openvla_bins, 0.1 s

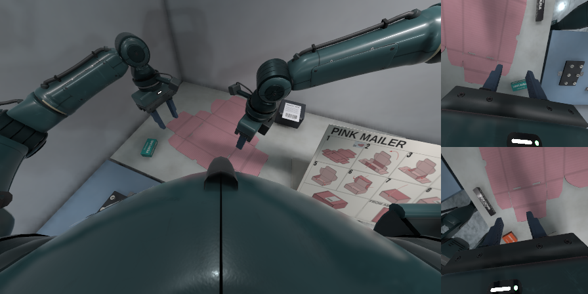R 75 -26 464, -12 48 87, 56 -69 46, 50. L -178 -93 499, 12 62 77, -55 69 -47, 50. Base. Head 0 56. Camera 569, 0 -56 -83

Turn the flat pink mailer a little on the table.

128 131 137 128 129 127 115 128 128 138 128 128 128 116 128 128 128 128 128
